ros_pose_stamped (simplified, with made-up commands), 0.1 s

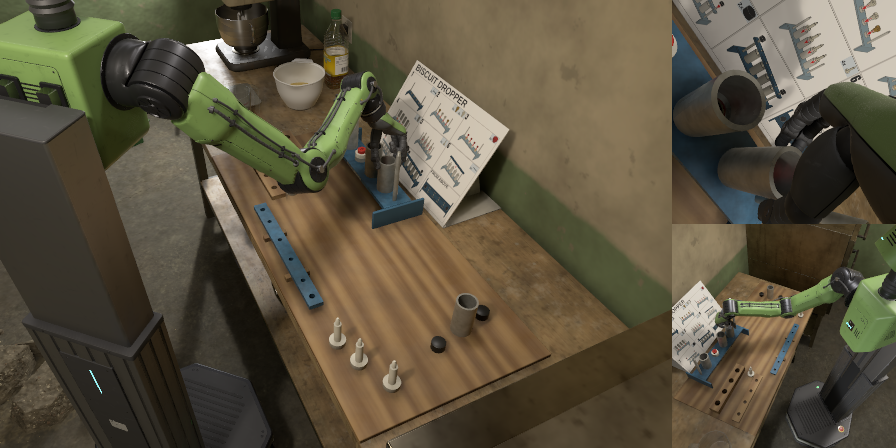R 517 -451 150, -39 -15 -91, 78 -58 -23, 51, tips 15 14 124, 24 80 125, 7 80 125, -10 40 66. Base. Camera -623 -697 969, 71 24 -66, 32 -95 0
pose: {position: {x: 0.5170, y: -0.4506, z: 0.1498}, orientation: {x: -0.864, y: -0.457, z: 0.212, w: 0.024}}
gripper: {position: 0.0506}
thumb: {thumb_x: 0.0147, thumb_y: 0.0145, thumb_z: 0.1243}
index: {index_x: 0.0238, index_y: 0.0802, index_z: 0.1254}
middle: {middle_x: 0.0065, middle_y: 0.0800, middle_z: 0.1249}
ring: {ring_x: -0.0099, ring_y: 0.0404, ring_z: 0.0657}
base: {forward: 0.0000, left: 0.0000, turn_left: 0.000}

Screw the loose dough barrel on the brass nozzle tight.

pose: {position: {x: 0.5173, y: -0.4490, z: 0.1494}, orientation: {x: -0.763, y: -0.588, z: 0.264, w: -0.038}}
gripper: {position: 0.0411}
thumb: {thumb_x: 0.0152, thumb_y: 0.0198, thumb_z: 0.1243}
index: {index_x: 0.0238, index_y: 0.0752, index_z: 0.1254}
middle: {middle_x: 0.0065, middle_y: 0.0750, middle_z: 0.1249}
ring: {ring_x: -0.0099, ring_y: 0.0404, ring_z: 0.0660}
